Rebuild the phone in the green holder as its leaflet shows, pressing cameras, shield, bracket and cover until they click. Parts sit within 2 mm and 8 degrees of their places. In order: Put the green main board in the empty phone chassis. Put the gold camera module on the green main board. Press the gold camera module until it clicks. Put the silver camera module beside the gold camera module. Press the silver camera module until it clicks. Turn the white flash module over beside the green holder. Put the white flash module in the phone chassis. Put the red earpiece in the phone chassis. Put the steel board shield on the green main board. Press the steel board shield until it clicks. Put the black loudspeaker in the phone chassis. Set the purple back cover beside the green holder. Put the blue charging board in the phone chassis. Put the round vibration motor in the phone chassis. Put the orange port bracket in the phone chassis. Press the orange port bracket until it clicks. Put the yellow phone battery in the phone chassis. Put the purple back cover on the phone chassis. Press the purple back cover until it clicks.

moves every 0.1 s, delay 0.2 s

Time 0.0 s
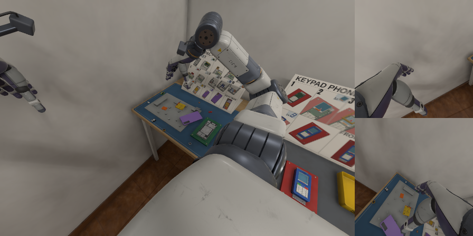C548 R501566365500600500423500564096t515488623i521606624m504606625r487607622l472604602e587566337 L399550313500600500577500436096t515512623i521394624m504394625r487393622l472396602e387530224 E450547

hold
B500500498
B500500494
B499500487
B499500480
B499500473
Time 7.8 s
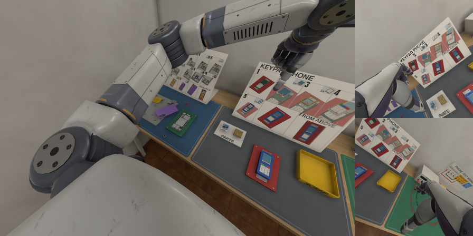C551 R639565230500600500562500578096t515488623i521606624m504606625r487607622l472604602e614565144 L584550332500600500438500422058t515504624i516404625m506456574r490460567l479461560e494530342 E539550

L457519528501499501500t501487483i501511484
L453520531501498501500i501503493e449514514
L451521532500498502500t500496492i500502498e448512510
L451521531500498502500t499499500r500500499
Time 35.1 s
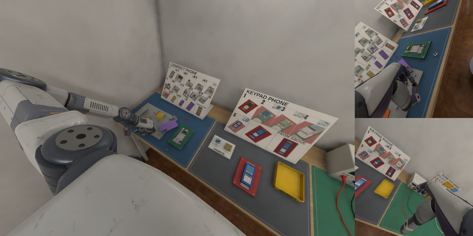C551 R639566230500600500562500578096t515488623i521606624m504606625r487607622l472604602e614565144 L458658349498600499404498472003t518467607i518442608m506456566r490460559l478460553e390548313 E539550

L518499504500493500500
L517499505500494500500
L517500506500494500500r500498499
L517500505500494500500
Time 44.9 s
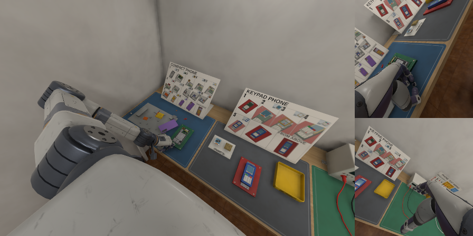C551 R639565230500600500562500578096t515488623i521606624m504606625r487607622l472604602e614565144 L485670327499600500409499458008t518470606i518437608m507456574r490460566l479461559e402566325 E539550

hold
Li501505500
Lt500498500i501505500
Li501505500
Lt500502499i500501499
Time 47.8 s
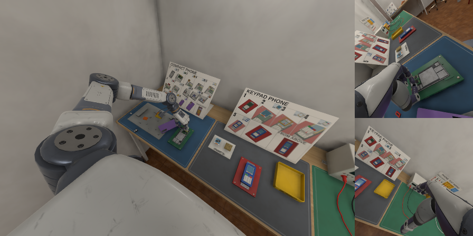C551 R639565230500600500562500578096t515488623i521606624m504606625r487607622l472604602e614565144 L509659360499600500415499553002t518466607i519444608m507455564r490458557l478458552e428567343 E539550

L500507500
hold
L500501500
hold
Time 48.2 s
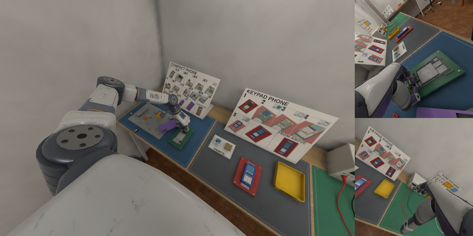C551 R639565230500600500562500578096t515488623i521606624m504606625r487607622l472604602e614565144 L510664361499600500417499556002t518466607i519444608m507455564r490458557l478458552e433571344 E539550

hold
L500501500
L501502500500499500500
L502503499500498500500
L501503499500498500500
L500503499
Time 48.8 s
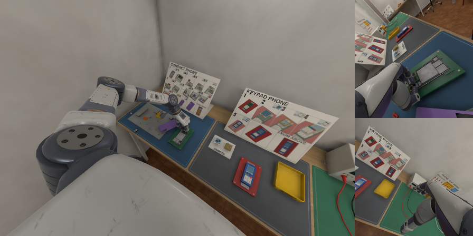C551 R639565230500600500562500578096t515488623i521606624m504606625r487607622l472604602e614565145 L510664362499600500417499555002t518466607i519444608m507455564r490458557l478458552e433571344 E539550

L500502500
L500502500
L500502501
hold
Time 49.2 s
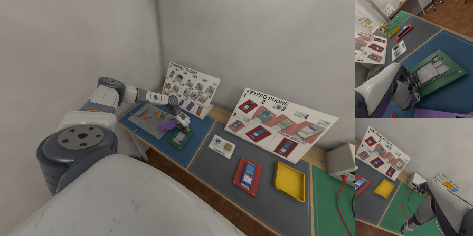C551 R639565230500600500562500578096t515488623i521606624m504606625r487607622l472604602e614565145 L510665361499600500416499554002t518466607i519443608m507455564r490458557l478458552e434572343 E539550

L500501500
L500500500
hold
hold
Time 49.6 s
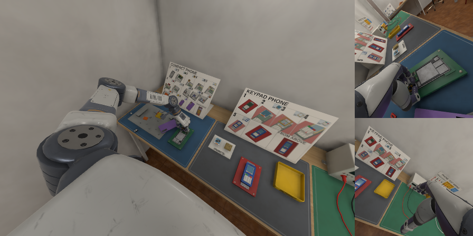C551 R639565230500600500562500578096t515488623i521606624m504606625r487607622l472604602e614565145 L510666361499600500416499554002t518466607i519444608m507455564r490458557l478458552e434572344 E539550

hold
hold
hold
Lt500498499i500502499
Lt500501500i500501500
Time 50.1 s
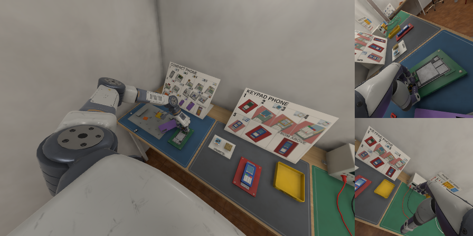C551 R639565230500600500562500578096t515488623i521606624m504606625r487607622l472604602e614565145 L510665361499600500416499554002t518466607i519444608m507455564r490458557l478458552e434572343 E539550

Lt500502500i500498500
Lt500505501i500495500
Lt500503500
Li499495500m500501504r500501503l500502502
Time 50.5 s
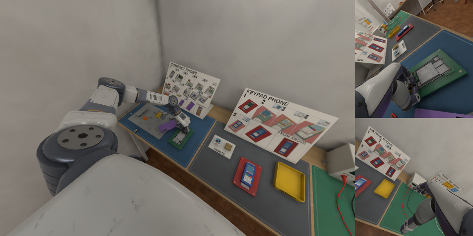C551 R639565230500600500562500578096t515488623i521606624m504606625r487607622l472604602e614565145 L510665361499600500416499554004t518468607i519443608m507455564r490458557l478458552e434572343 E539550

hold
Lr500500502
L500499500r500500502l501500501
L500498500r500500501
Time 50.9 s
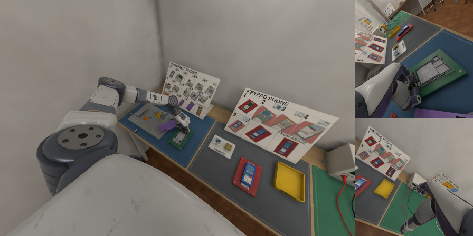C551 R639565230500600500562500578096t515488623i521606624m504606625r487607622l472604602e614565145 L510665361499600500416499554009t518470607i518437608m507456568r490459560l478460554e434572343 E539550

L500497501t500499500m500500502r500500502l501500502
L500496501m500500504r500500502l500500503
Lm499500504
Lm499500503r500500502
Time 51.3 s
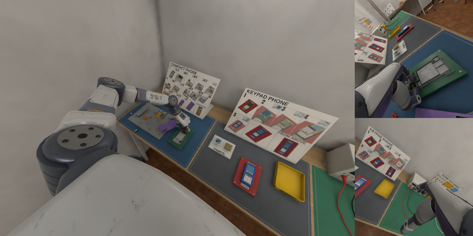C551 R639565230500600500562500578096t515488623i521606624m504606625r487607622l472604602e614565144 L510665361499600500416499554008t518470607i518437608m507456569r490459562l479460555e433572343 E539550

L500500500r500500502l500500502
Lm500500502r500500502
Lr500500502
Lt500495500i501505500l501501501
hold
Li500505500
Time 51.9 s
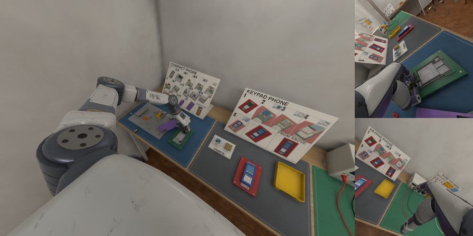C551 R639565230500600500562500578096t515488623i521606624m504606625r487607622l472604602e614565144 L510664361499600500416499554008t518469607i518437608m506457574r490459565l478460559e433571343 E539550

Li500505500
Li500505500
Lt500504499i501506499
Lt499502499i500501499
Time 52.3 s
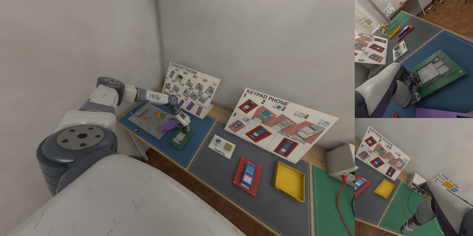C551 R639565230500600500562500578096t515488623i521606624m504606625r487607622l472604602e614565145 L510664362499600500416499554000t518464607i518442608m506456574r490459566l479461560e433571343 E539550

L500501500t500498498i501503498m500500499l500500499
L500504500t499496500i500503500m500500501l500499500
L500505500t500496500m500500501
L500505500t500496501m500500501l500500501
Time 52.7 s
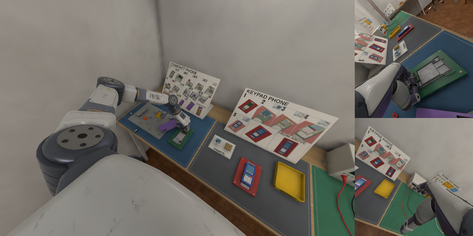C551 R639565230500600500562500578096t515488623i521606624m504606625r487607622l472604602e614565145 L510664362499600500416499554000t518466606i519446607m506456574r490459566l479461559e433572343 E539550

L500507500t500496501
L499509500
L499510500t500497501
L499511500t500497501
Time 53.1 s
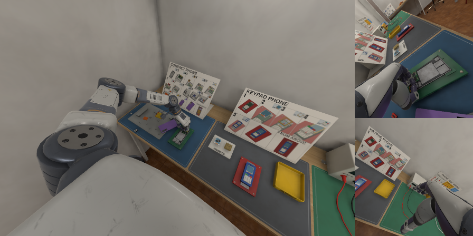C551 R639565230500600500562500578096t515488623i521606624m504606625r487607622l472604602e614565145 L510665362500600500416499554000t517462606i519449607m506457575r490459566l478461560e434573344 E539550

hold
L499511500
L499512500
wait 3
Lt501499500i500501500m500500499l501500499
Lt501496498i501504498m500500497r500500497l501500497
Lt501492496i501507496
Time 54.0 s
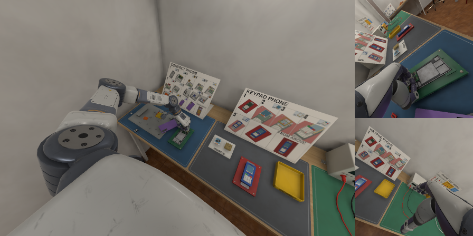C550 R640565230500600500562500578096t515488623i521606624m504606625r487607622l472604602e615565145 L511665362500600501416500554000t517461605i519449607m506457575r490459566l478461560e434573344 E539550

Lm500500497r500500497l501500497
L498511500i501506498m500500497r500500497l501500497
Lt501493498m500500497
L498512500m500500497r500500497l500500498
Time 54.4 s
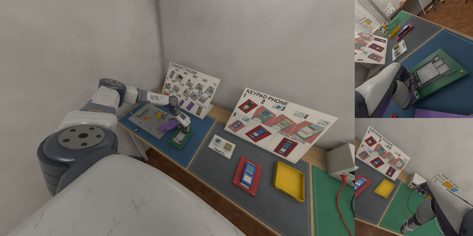C550 R639565230500600500562500578096t515488623i521606624m504606625r487607622l472604602e614565145 L511666362500600501416499554000t517461603i520449605m506456571r490460563l479461557e434573344 E539550

L498512500m500500497r500499497l500500498
Lm500500497l500500498
Lm500500497r500499497l500499498
Lm500500497
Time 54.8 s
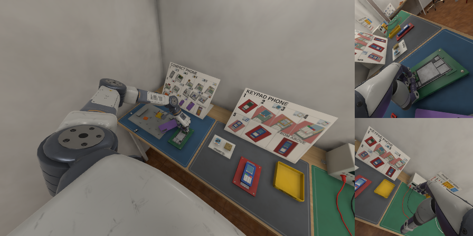C550 R640565230500600500562500578096t515488623i521606624m504606625r487607622l472604602e614565145 L511666362500600501416499554000t518461603i521450604m506456567r490459559l479461554e435573344 E539550

hold
Lm500499498r500499499l500499499
hold
L500500501t501494499i500505499m500499500l500499500
L499498500t500499501i499499501m500501504r500501504l501501502
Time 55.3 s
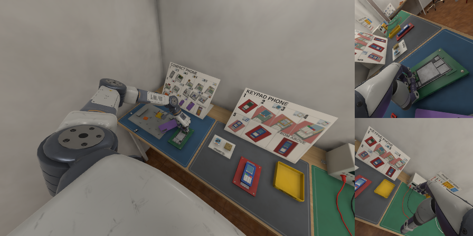C550 R639565230500600500562500578096t515488623i521606624m504606625r487607622l472604602e614565145 L511666362500600501416499554000t518461603i521450604m506456564r490458557l478460552e435573344 E539550

L496489501500498500500t500505502i498492502m500500506l501502506
L490474502502496499500t500508502i498489502m500502508r500502508l500501504
L478469507505490497500i499491502m500500507l500501503
L459479513509480495500i499495501m500500505l500500502
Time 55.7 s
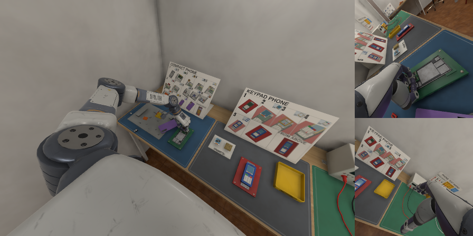C551 R639565230500600500562500578096t515488623i521606624m504606625r487607622l472604602e614564144 L510664361499600500415499553000t518461605i520448606m506456567r490459560l479460554e432572343 E539550

L446491518513473495500t500501500i499498500r500500502
L442498520514471496500l500500502
L451500517513475497500
L468500511509483499500l500500502
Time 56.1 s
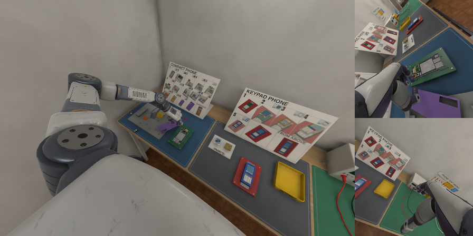C551 R639565230500600500562500578096t515488623i521606624m504606625r487607622l472604602e614565145 L495655367502599513404498529005t518468607i519439608m506456574r490460565l479461558e413563336 E539550

L480501507506489500500
L484501507505491500500
L482501507505491500500
L481501507505491500500
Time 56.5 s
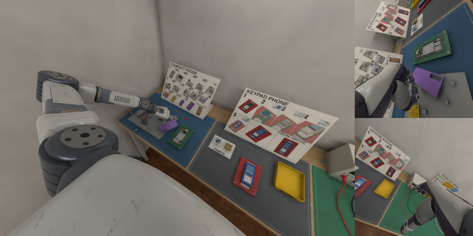C551 R639565230500600500562500578096t515488623i521606624m504606625r487607622l472604602e614565145 L479655374499596528400499501005t518468606i518438608m506456574r490460566l478461560e402557328 E539550

L482501506504491500500
L484501505504492501500
L486500506504492501500
L486500506504492501500
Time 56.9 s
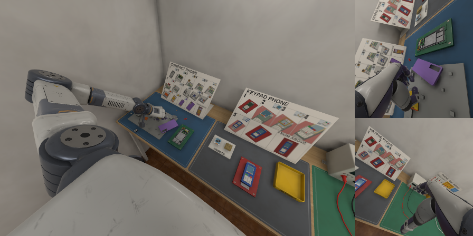C551 R639565230500600500562500578096t515488623i521606624m504606625r487607622l472604602e614565144 L471655376495594534401499488005t518468606i518438608m506456574r490460566l478461560e399554325 E539550

L486500506504492501500
L486500506504492501500
L486500506504493501500
L486500506504493501500
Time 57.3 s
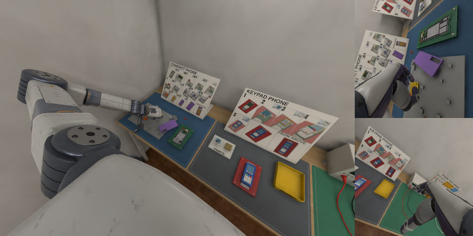C551 R639565230500600500562500578096t515488623i521606624m504606625r487607622l472604602e614565144 L465655379490592538403499477005t518468606i518438608m506456574r490460566l478461560e397553323 E539550

L483500507505490502500
L468501513508482504500
L453501519512475505500
L445501523513471507500
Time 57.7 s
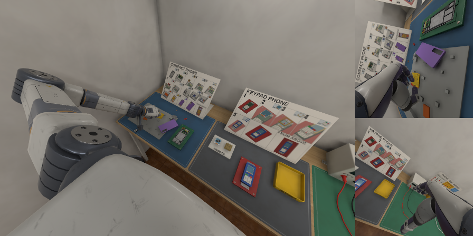C551 R639565230500600500562500578096t515488623i521606624m504606625r487607622l472604602e614565144 L458655381483589542406499465005t518468606i518438608m506456574r490460566l478461560e396552321 E539550

L445501523513470509500
L447502523511471511500
L452505521508474511500
L458511519506480509500
